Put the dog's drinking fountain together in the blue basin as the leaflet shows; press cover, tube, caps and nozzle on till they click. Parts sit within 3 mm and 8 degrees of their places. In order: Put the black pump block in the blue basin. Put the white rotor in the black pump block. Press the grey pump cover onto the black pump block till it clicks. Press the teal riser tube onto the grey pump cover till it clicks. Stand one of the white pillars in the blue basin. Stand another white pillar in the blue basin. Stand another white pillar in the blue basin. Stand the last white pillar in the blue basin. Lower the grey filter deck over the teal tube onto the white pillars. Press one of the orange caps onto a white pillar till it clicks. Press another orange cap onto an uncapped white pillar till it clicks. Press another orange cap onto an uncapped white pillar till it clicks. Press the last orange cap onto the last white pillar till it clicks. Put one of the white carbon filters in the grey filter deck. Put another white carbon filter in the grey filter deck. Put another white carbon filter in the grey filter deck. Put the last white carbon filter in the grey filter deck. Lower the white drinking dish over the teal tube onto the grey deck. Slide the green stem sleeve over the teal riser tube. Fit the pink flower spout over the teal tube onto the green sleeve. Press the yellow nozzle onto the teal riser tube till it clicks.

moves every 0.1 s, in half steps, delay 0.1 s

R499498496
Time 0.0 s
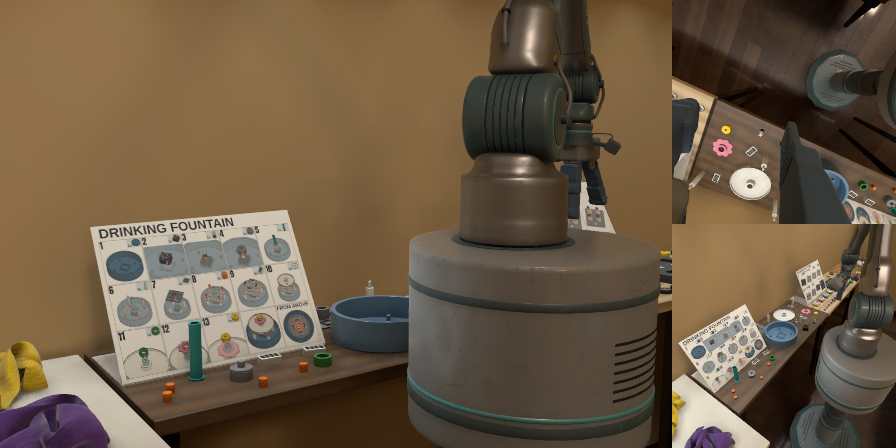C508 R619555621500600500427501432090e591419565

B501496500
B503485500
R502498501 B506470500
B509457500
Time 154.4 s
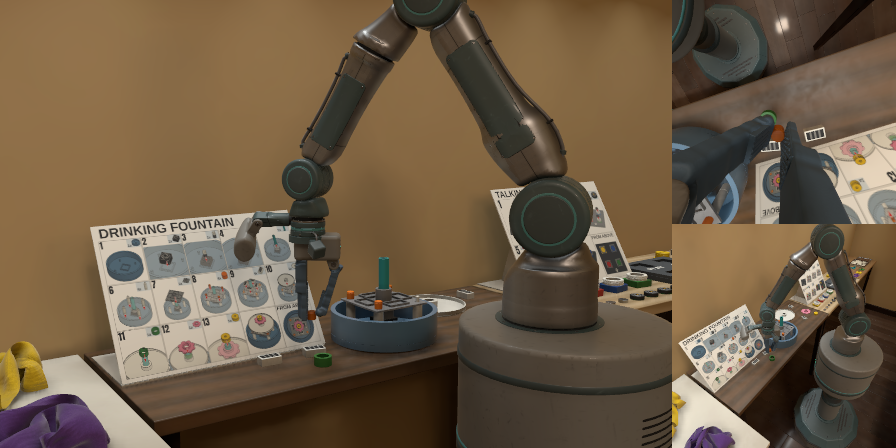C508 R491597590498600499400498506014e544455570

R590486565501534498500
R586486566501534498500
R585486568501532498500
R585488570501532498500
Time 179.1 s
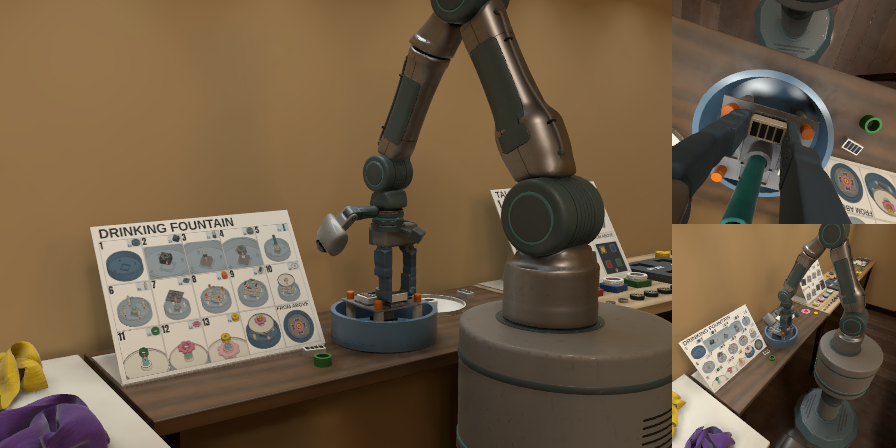C508 R528597624500600501417500445041e562453585

R500504500
R502504499
R501504498
hold
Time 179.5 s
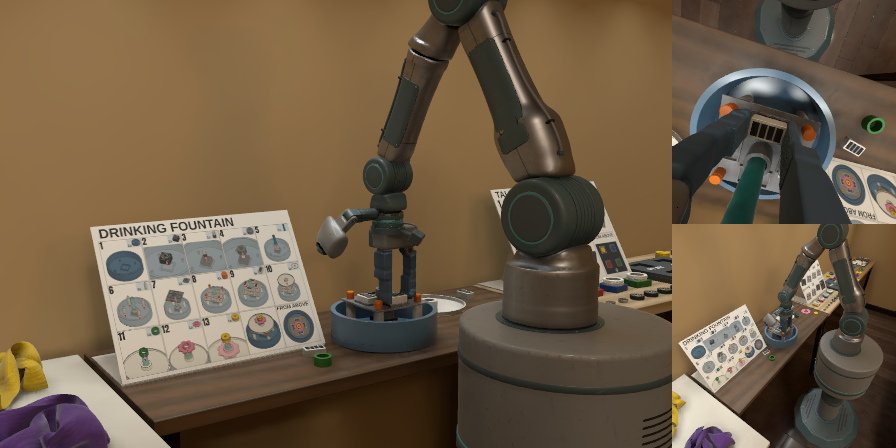C508 R528599624500600501417500445041e561453586

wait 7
R502498499500500500510
R502498499500500500506
hold
R499498498
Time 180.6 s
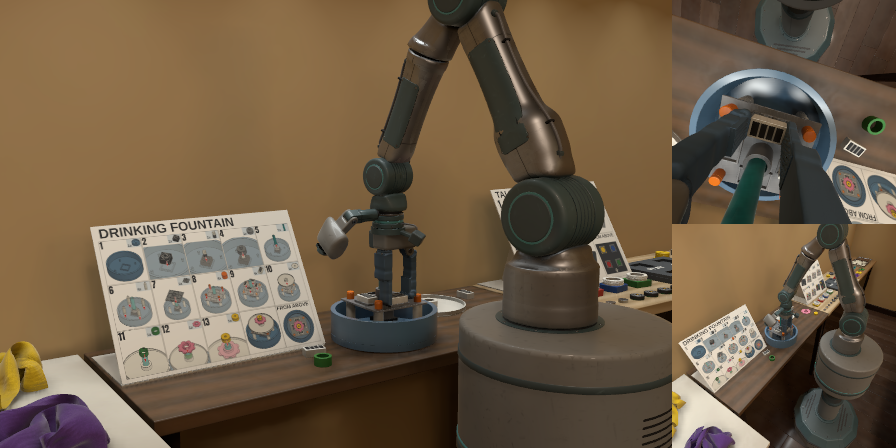C508 R528599624500600501417500445047e561453586

hold
hold
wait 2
R501496498
R499490496
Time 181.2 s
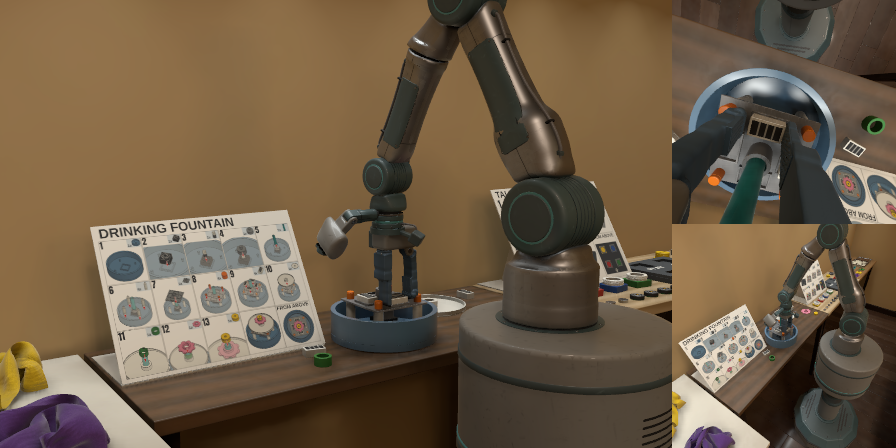C508 R528599624500600501417500445047e560453586

R497478495
R491466490500502500508
R476464480502504501500
R456470468505508503500
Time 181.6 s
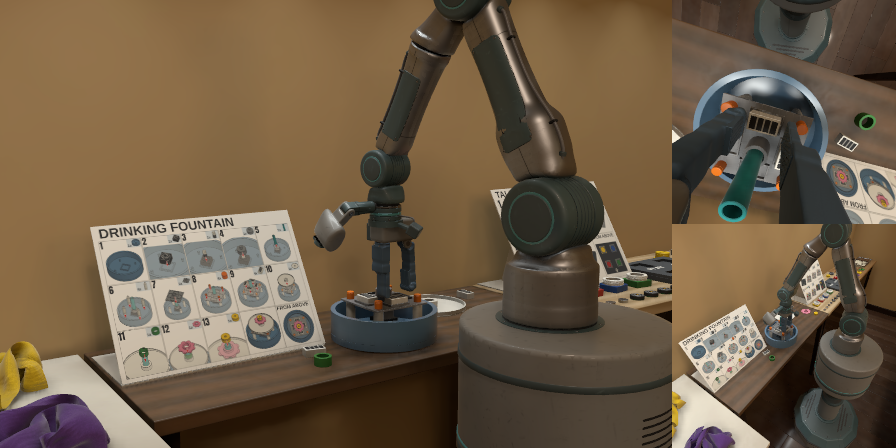C508 R526594622500600501416501446048e562452583

R435482458507512504500
R420494451508514506500
R410508452510514508500
R406518459510514508500
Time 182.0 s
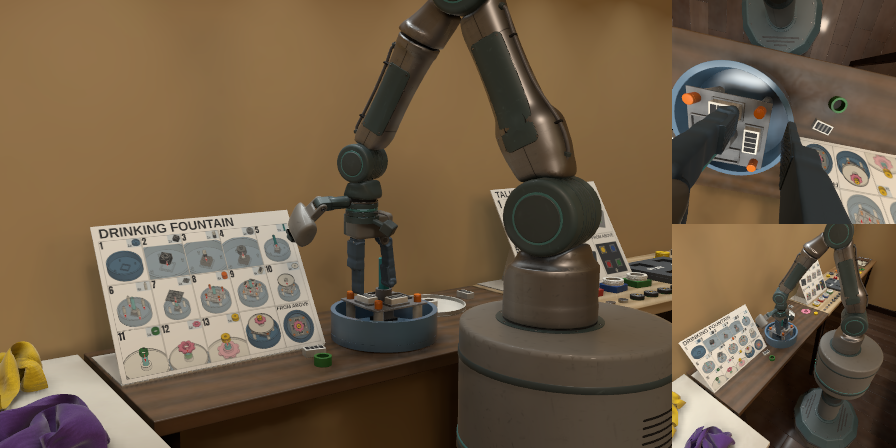C508 R511591613497600507412501453055e560450576

R406528467508514508500
R410540475508512506500
R426552481507510504500
R443562488505508505500
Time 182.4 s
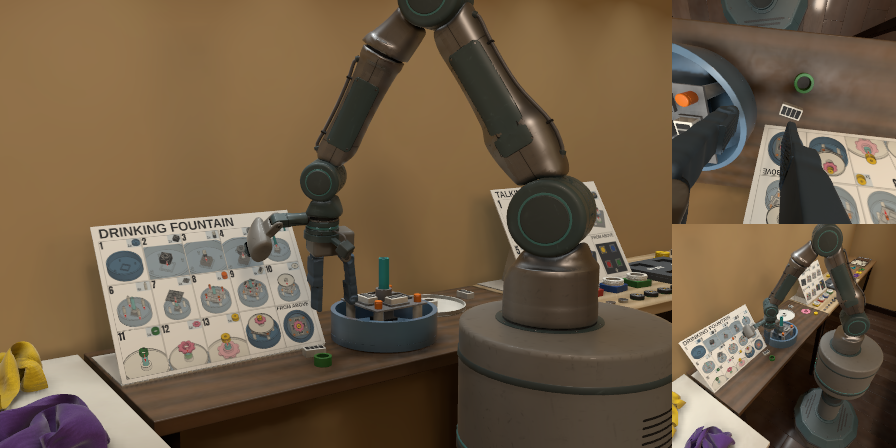C508 R491598607495599515407501462055e546456574

R467562494503506505500
R485556498
R498538501
R502520501
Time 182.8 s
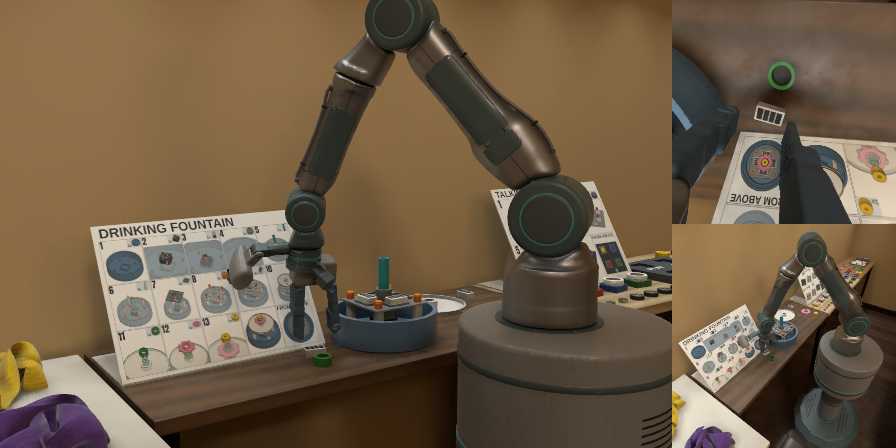C508 R484611606494598517406500466055e532464576

R504508501
hold
hold
R502496499
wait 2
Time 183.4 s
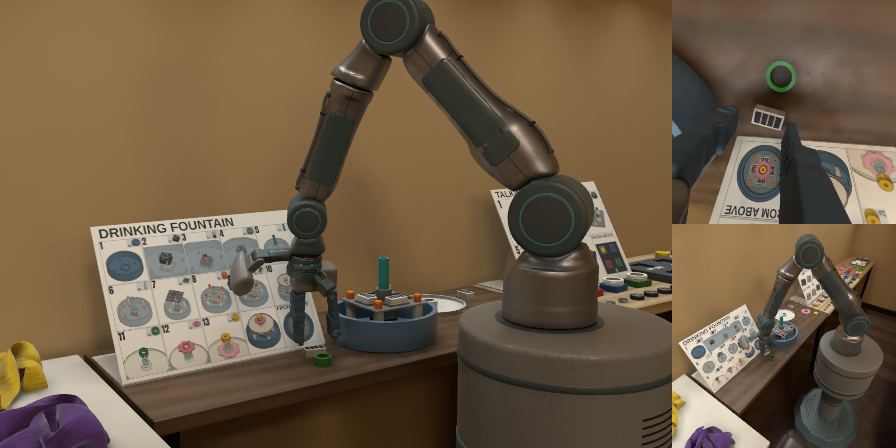C508 R484613606493598517406500466055e530466577

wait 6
R502506501
R502516501
R504522501
R506524500
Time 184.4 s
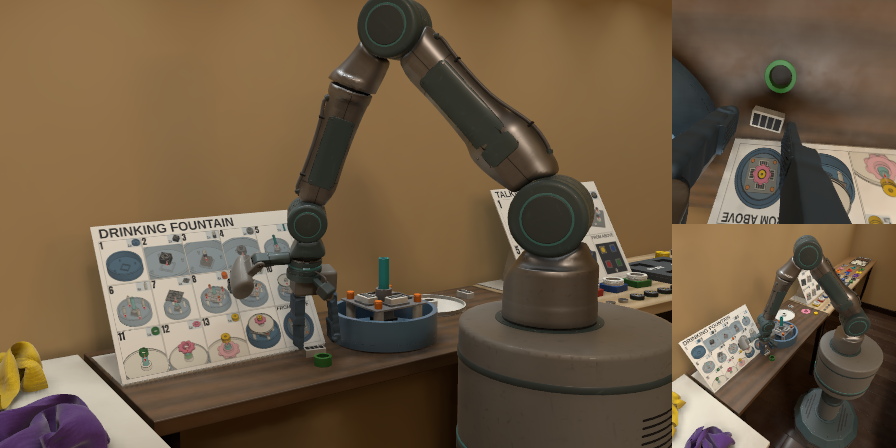C508 R484616606493598517406500466055e529467578

R506518500
R506510500
hold
hold
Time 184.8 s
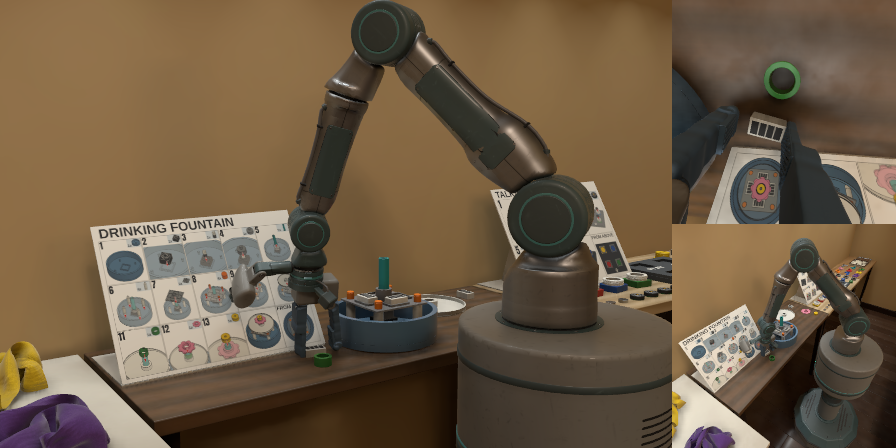C508 R485619606493598517406500466055e527470579

hold
R502498501500500500483
hold
hold
hold
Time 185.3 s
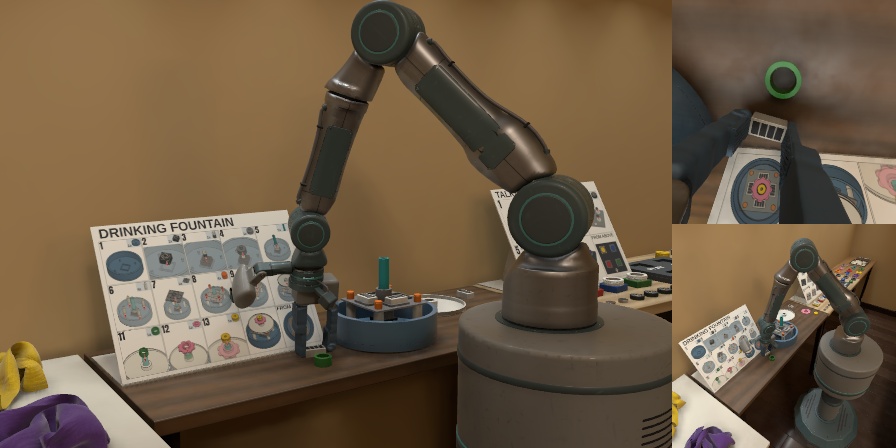C508 R485619606493598517406500466041e527470580

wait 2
R502484499
R502470501
R503454505500498500500
R506442513
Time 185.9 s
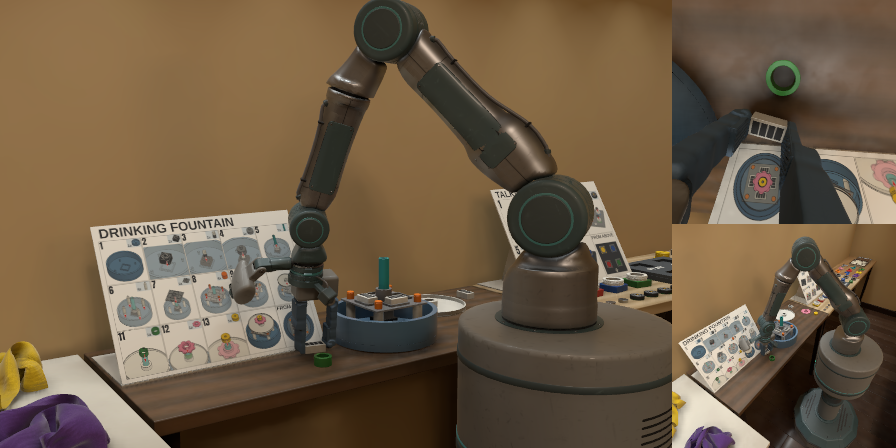C508 R485617607493598517406500466041e529468579

R507428527500496500500
R512422544500494500500
R519426563500492500500
R528438573500490500500
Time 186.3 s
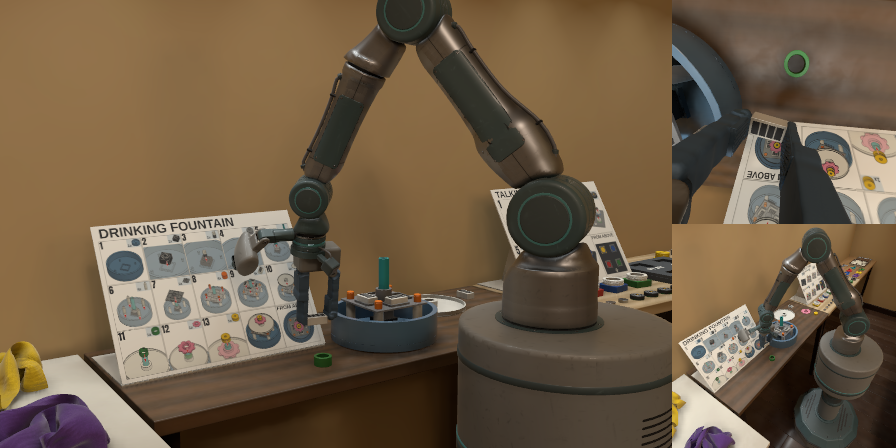C508 R487602612493598517407500463041e539460578

R540452580500488500500
R552464579500488500500
R565474573500488500500
R575482565502488499500
